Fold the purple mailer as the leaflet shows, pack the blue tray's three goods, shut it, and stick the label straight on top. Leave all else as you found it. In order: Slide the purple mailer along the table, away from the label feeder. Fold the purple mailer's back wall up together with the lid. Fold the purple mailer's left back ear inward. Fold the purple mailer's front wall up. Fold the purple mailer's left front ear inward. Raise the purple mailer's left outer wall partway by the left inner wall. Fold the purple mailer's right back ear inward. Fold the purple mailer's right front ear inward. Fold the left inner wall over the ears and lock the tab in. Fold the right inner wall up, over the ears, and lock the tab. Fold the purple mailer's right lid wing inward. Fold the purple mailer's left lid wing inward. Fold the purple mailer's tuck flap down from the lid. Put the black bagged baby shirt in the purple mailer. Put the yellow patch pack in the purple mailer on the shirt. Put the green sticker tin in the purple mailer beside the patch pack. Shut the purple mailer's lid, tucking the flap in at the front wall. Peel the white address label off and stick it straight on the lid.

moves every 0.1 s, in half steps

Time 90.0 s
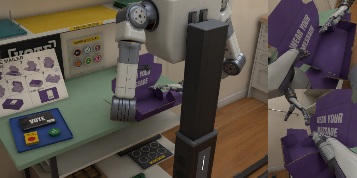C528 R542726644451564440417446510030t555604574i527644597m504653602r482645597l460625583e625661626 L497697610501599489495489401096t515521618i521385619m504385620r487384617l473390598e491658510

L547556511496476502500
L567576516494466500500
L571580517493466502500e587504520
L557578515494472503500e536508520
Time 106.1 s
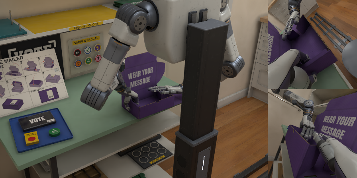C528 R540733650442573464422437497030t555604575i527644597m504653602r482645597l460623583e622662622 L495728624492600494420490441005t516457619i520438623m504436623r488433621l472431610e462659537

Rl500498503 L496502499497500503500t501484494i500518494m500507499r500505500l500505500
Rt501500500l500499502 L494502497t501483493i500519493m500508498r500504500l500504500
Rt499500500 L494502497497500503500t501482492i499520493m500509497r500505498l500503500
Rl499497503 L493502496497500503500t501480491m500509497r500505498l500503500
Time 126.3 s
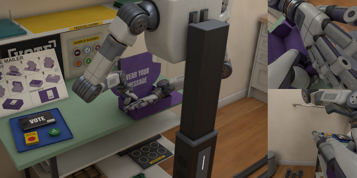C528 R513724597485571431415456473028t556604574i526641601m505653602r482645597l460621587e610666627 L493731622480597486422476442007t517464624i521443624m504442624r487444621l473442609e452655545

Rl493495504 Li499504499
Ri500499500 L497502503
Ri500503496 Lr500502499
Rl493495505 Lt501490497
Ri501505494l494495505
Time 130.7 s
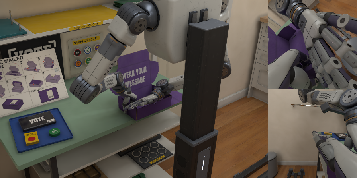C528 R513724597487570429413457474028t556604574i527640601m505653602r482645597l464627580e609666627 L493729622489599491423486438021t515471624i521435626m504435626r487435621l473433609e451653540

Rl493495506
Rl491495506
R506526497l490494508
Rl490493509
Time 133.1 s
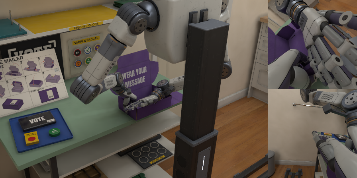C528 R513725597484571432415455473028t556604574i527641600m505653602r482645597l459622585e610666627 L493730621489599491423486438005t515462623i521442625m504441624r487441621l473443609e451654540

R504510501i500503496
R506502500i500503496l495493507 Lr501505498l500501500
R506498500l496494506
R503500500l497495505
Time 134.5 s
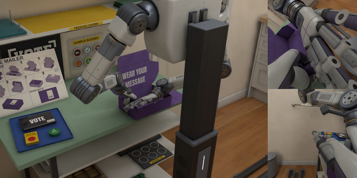C528 R513723597487570429413458474028t556604574i526640601m505653602r482645597l462624584e610666628 L493730621488599490423484438004t515461623i521442625m504441624r487442621l472444609e451654541

R507530498l498499501 L503502506491498513500
R506532497l497496504 L503504506489498515500
R506532497 L503504506489500515500r501505498l500499500
L502504507488500513500
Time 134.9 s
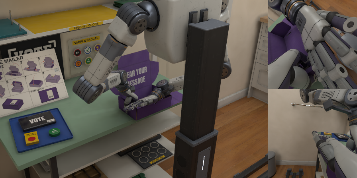C528 R513725598485571431414456474028t556604574i526640601m505653602r482645597l465626582e609666627 L493730622478596483425473440005t515462623i521443625m504442624r487442621l472444609e453655545

Rl495495505 L502504507489500512500
Rl494494507
Rl493494507
R506524497l492494508
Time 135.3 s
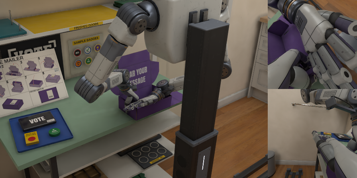C528 R513725598485571431414456474028t556604574i526641601m505653602r482645597l465626582e610666627 L493730622475595480426468441005t516462623i521443625m504442624r488443621l472443609e454656547

Rl492493508
Rl491492508
Rl491491509
R508524497l490492508
R507508498l490492507
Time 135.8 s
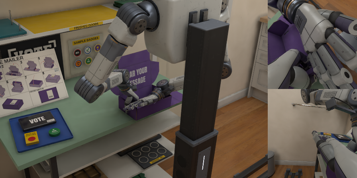C528 R513724598484571432414456474028t556604574i526641601m505653602r482645597l460624584e610666627 L493730622475595480426468441005t516462623i521443625m504442624r488443621l472443609e454656547

R507492498l491492507
R506478497i500499500
R510466501i500503496l497494505
R542456511493500493500l500496504
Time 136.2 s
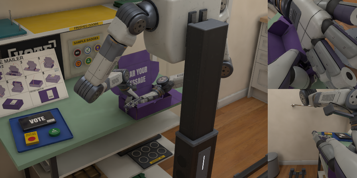C528 R514720597489569429412459475027t556604574i526639603m505653602r482645597l452616591e612665628 L493730622476595480426469441005t516462623i521443625m504442624r488443621l472443609e454656547

R579456524499502499500l504504497
R598472538507508501500l507506495
R599490552517514505500l506505496 L498504496
R593506561523518508500i500499500l504504496 L493504490
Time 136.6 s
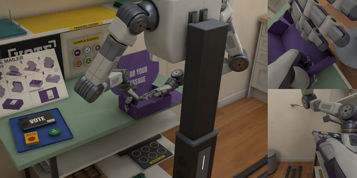C528 R531714605484573433411460477028t556604574i526641601m505653602r482645597l459620588e631657630 L493730622475595480426468441005t516462623i521443625m504441624r488443621l472443609e454656547

R591514564527518509500i501503496 L488504484
R586516566529518507500 L482504478499500501500
R586516568530520509500 L481504477
R582518573531520507500 L481504477499502501500
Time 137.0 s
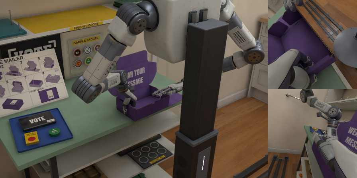C528 R549717619472583452411458481028t556604574i527641601m505653602r482645597l460623585e647645627 L491730619476595480426469441005t516462623i521442625m504442624r488443621l472443609e453655544

R576522577531520507500i500499500 L483504477
R566526582533520506500i500503496e529470472 L483504477
R557530585534522504500 L482504475
R549530586536520503500 L482504475499502501500
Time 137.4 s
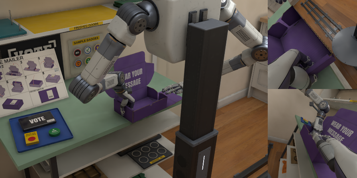C528 R564723639462590480410458485028t556604574i526640601m505653602r482645597l460623585e654639620 L487730615475595481425469441005t516462623i521442625m504442624r488443621l472443609e450653540

R545528582533518503500 L483504477
R529518554520512502500 L488504484
R511508521i500499500
Ri500503496
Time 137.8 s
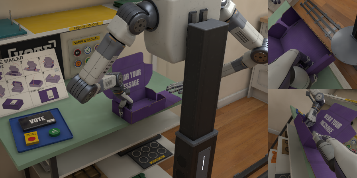C528 R568726649459591493410459486027t556604574i526639602m505653602r482645597l460623585e653640615 L486730612475595481425469442005t516462623i521442625m504442624r488444620l472443609e449651538

R497500500501500499500
R499500499
hold
R506498517500500492500i500499500
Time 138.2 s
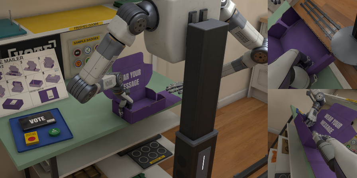C528 R568726649460591494410459486028t556604574i526641600m505653602r482645597l460623585e653639615 L486730612475595481425469442005t516462623i521442625m504442624r488444620l472443609e449651538

R518490549502502477500i501503497
R523490578506504464500e531456599
R518496584505504459500e521454619 Lt502470485i499518492m501504499r500502499l501500500
R503514579504504460500i500500499e497474616
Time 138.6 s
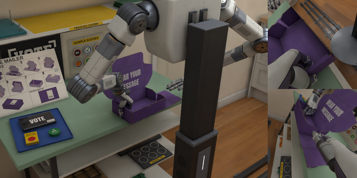C528 R573725663484599497402483487029t556604574i527643598m505653602r482645597l460623585e657632632 L486730612475595481425469442005t516462623i520442625m504442624r488444620l472443609e449651538

R486536571506504464500i500500499e471508590
R480552555504504471500i500500499
R484556529i500503496
R496554507500502494500
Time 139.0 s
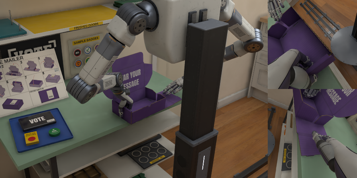C528 R571734673499600500401499489028t556604574i526640602m505653602r482645597l460623585e650637645 L486730612475595481425469442005t516462623i519442625m504442624r488444620l473443609e449652538

R504552498
R506540497
Ri500502497m499499502
Rm499497505
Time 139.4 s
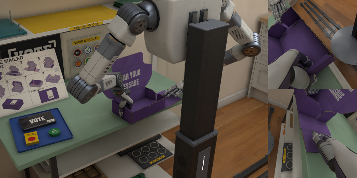C528 R571740673497600500401497490031t556604574i526643597m504657597r482646596l460623585e647641642 L486730612475595481425469442005t515462623i519442625m504442624r488444620l473443609e449651538

R501514499i501500499
Ri501500498m500496505r500498502
R504512496i501500498 L499504501499502501500
R511512485500502492500i501500498r501498502 L499504499499504501500
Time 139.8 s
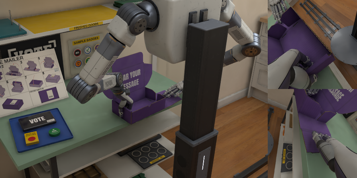C528 R571740673496600500401496490032t556604574i526644597m504657598r482645596l460623585e647642642 L486730612475595481424469443005t515462623i519442625m504442624r488444620l473443609e449652538

R517512472500506492500i502500498m500496505 L500504497499508501500
R523512464498508490500i503500498m501494507 L500504497499510501500
R525510461498508490500i503497501m502493508r501498503 L501504496499510501500
R528510461500506492500i504500497m502492509 L501504496499510501500
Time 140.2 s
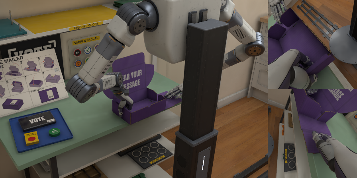C528 R574740667496600500400496497032t556604574i526644596m503657597r482646596l460623585e650639638 L485730612474595483421469447005t515462623i519442625m504442624r488444620l473443609e448651538

R527510462500506492500m502491510r501497504 L501504496499510501500
R520510475i503502495m503491510
R512510487i501502498r502497503
Ri499502500 L501504499
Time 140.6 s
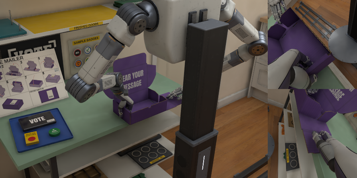C528 R576740664497600501400497500033t556604574i529646591m503657597r481646596l460623585e653638636 L486730611473595484419469450005t515462623i519442625m504442624r488444620l473443609e448651539

Ri498498505m504490511r502497503
Rm504489512r502496504
L500500500500500500500
Rm505489513r503496505
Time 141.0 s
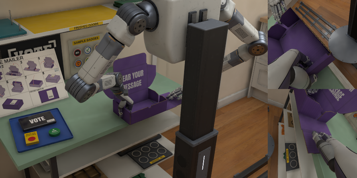C528 R576740663496600501400496500032t556604574i527644595m503657597r482645597l460623585e653637635 L485730611474595484419469450005t515461623i519441625m504442624r488444620l473443609e448651539

Ri499498502m505488513r503496505 Li501519491r500501500l500501500
Rm505487514
Ri499498502m505485516 Lt501482492i500512495m500502499r500501500
Ri499498503 Lt498497499i496502499m500501500r500500499l500499500
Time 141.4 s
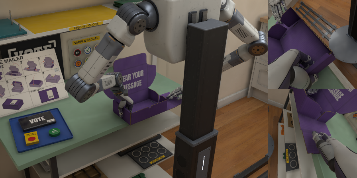C528 R576740664496600501400496500031t556604574i527643596m504656599r483644598l460623585e653637635 L486730611474595484420469449006t517462623i523441625m505441624r487444620l473444609e448651538

Rm505484516 Lt498502500i496499500m500498500r500498500l500497500
Lt498503500i498497500m500496500r500496500l500495500
Ri499499501r501498503 Lt499509500i499492500m500491500r500491501l500489500
Rm505484516 Lt499514500i500487500m500488500r500489501l500489500
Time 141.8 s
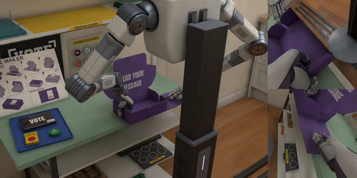C528 R576740664496600501400496500030t556604574i527643598m504655600r483644599l460623585e653637635 L485730611473595484419469450017t515468623i520437624m504435625r487437621l473436609e448651538

Ri499500500m505483516r501498502 Lt500512501i501486501m500492501r500490501l500490500
Rr501500500 Lt500506501i501486501l499493500
Rm505484515 Li502487501m499498501r500497500
Rm505483516r500499501 Lm499498501
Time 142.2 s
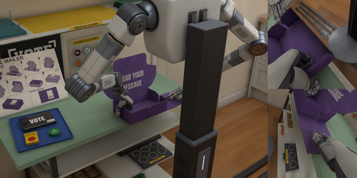C528 R576740663496600501400495501030t556604574i526643597m504655600r483645598l460623585e653637635 L485730611473595484419469450032t515477624i521429624m504430625r487429621l472427609e447651538

Rr500499501 L501502501501498499500i501489502m499498501r500499500
Rm505482516 L501502501504494493500i501489502m500498501
L500500503508488488500
Ri500500499m505481517r499499500 L497498503509486484500
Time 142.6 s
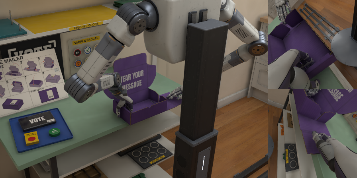C528 R576740663495600501400495501030t556604574i526643597m504655600r483644598l460623585e653637635 L485730612478596486420474446035t515477624i522426625m504428626r487429621l472427609e447650537

L496486502511488483500i500492501m500501499
L497456500513492482500i500497501
Rm505481517r499499501 L497430500515496481500i499508500
Rm505480518r499500500 L497418497515498481500i499510499
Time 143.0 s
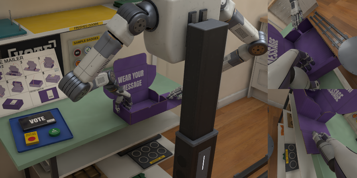C528 R576740664495600501400495500030t556604574i526643597m504654600r482644598l460623585e653637635 L485720612493600494421491439036t515477624i521423626m504429625r487429621l472427609e443645530

L487418491511496485500i499509499
L471418476503488497500
L462432470496484504500
Rm505479518r500501500 L475460480
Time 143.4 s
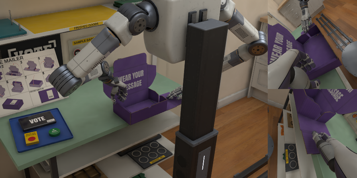C528 R576740664495600501400495501030t556604574i526643596m504654601r482644598l460623585e653637635 L480705607495600496426494433033t515477624i521429625m504429625r487429621l472427609e437635522

Rm505479519
hold
hold
Rr500500499
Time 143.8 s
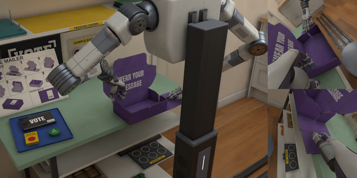C528 R576740664495600501400495500030t556604574i526643596m505654601r482645598l460623585e653637635 L479704607495600496426493433033t515477624i521429625m504429625r487429621l472427609e437633521

hold
Rm504479518r500500499 Lt502500500i500498500
Rm504478518 Lt522492500i501485501m500491503r500497501
Lt544470489i503461495m500473504r499484503l498493500
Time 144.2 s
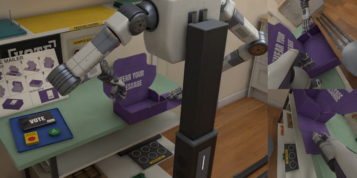C528 R576740663495600501400495501030t556604574i526643596m505653602r482645597l460623585e653637635 L479704607495600496426493433037t528474625i521420626m504424627r487427622l472427609e437633521

Lt549450473i505443481m500441494r497456496l494480497
Lt529438458i505447474m501431477r496440483l490462486
Lt499445458i503469481m501452479r497451479l491463481
Rm503479518 Lt487465472i501490492m501476482l494472481
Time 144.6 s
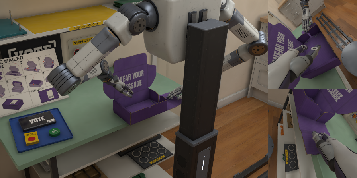C528 R576740663495600501400495500029t556604574i526643596m505653602r482645597l460623585e653637635 L479704607495600496426493433033t566405580i526361602m504353609r483365607l462387595e437633521

Lt488485489i500494493m500491491r499490492l497488489
Lt494494496r499493493l499495494
L507504501497494500500t496498499r499494494l499498497
L521516501493480499500t497499501
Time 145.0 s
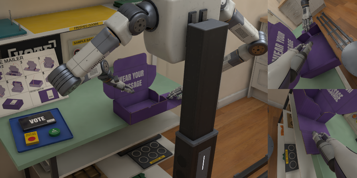C528 R576740663495600501400495500030t556604574i526643596m504653602r482645597l460623585e653637635 L480705607495600494428493431029t557396573i526357597m504347602r482356598l460378586e437634521

L535526500487470499500t500501501l500499499
L541532500484464499500t500500501
L543530504486464501500
L544530505487464499500t499500500
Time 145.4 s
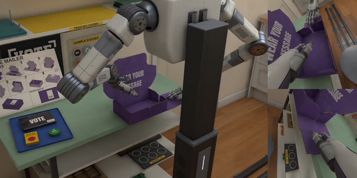C528 R576740663495600501400495500030t556604574i526643596m504654602r482645597l460623585e653637635 L488711607498599484447485417030t557396574i526357596m504347602r482355597l460377585e444642521

Rm503479519 L544530508487464499500
L546530509487464499500
L546532512486466501500
Rm504479518 L544536514486466501500
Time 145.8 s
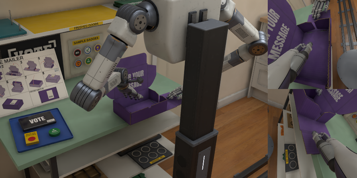C528 R576740663495600501400495500030t556604574i526643596m504654602r482645597l460623585e653637635 L497717608504597475469477408030t555396574i526357596m504347602r482355597l460377585e455651523

L539540514487470499500
Rm504478518 L524546509493480499500
Rm504479518 L513550504
L504552498500498500500
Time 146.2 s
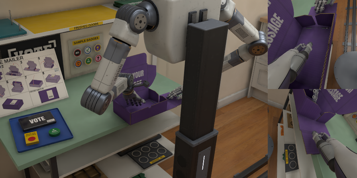C528 R576740663495600501400495500030t556604574i526643596m504653602r482645597l460623585e653637635 L502726610508595471480473406030t555396574i526357596m504347602r482355597l460377585e464657525

L501550496
L500546489
R511512497 L499538486
R503498500 L501530487
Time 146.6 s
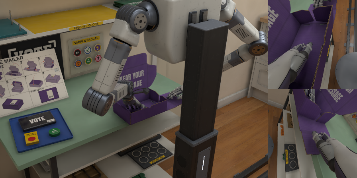C528 R576739663495600501400495500029t556604574i526643596m504652603r482645597l460623585e653637635 L502733608509597476481478404032t555396574i526357596m505342595r482352594l460377585e466657524

R499482504 L500522494m499503504r500503503
R500466506m504481515 Lm499504506
R511464494498498496500m502487510 Lm498505507r500504505
R524478468505500507500m500493504 Lm498506508r500505506
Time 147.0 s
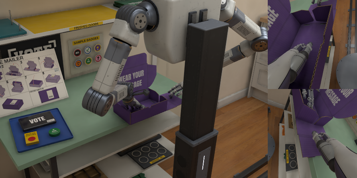C528 R576733662497600500400497500020t556604574i526643596m508634619r482645597l460623585e656633638 L502734608509597477481479404033t555396574i526357596m505341594r482352593l460377585e466657522

R535496448508502515500m498511491e527476444 Lm498509512r500505507
R543506436509502519500m497516486e516500373 Lm498510512r500504506
R545510430510504525500m497517485e494518320 Lm497512513r500505506
R549512420513504528500m498510491 Lm497512513r500504505
